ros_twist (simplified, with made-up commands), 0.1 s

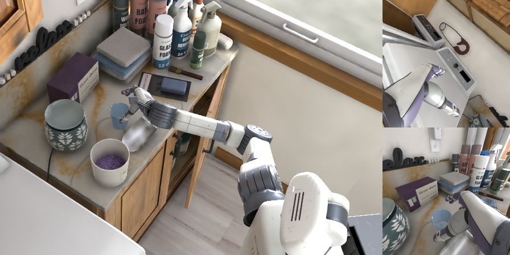R 383 -699 115, 59 -24 -77, -19 -97 16, 95, tips 15 -8 124, 24 102 125, 7 103 125, -10 40 66, -22 40 59. L 482 -6 353, 35 -91 -19, -93 -37 5, 96, tips 15 12 123, 21 -106 124, 4 -106 125, -13 -107 122, -28 -104 102. Base. Camera 479 359 1387, -19 -59 -79, -98 16 12

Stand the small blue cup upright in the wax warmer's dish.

right_twist: {linear: {x: -0.065, y: -0.029, z: 0.004}, angular: {x: 0.37, y: 0.07, z: -0.02}}
right_gripper: {position: 0.094}
right_thumb: {thumb_x: 0.000, thumb_y: 0.000, thumb_z: 0.000}
right_index: {index_x: 0.000, index_y: 0.000, index_z: 0.000}
right_middle: {middle_x: 0.000, middle_y: 0.000, middle_z: 0.000}
right_ring: {ring_x: 0.000, ring_y: 0.000, ring_z: 0.000}
right_little: {little_x: 0.000, little_y: 0.000, little_z: 0.000}
left_twist: {linear: {x: 0.000, y: 0.000, z: 0.000}, angular: {x: 0.00, y: 0.00, z: 0.00}}
left_gripper: {position: 0.096}
left_thumb: {thumb_x: 0.000, thumb_y: 0.000, thumb_z: 0.000}
left_index: {index_x: 0.000, index_y: 0.000, index_z: 0.000}
left_middle: {middle_x: 0.000, middle_y: 0.000, middle_z: 0.000}
left_ring: {ring_x: 0.000, ring_y: 0.000, ring_z: 0.000}
left_little: {little_x: 0.000, little_y: 0.000, little_z: 0.000}
cmd_vel: {linear: {x: 0.000, y: 0.000}, angular: {z: 0.00}}
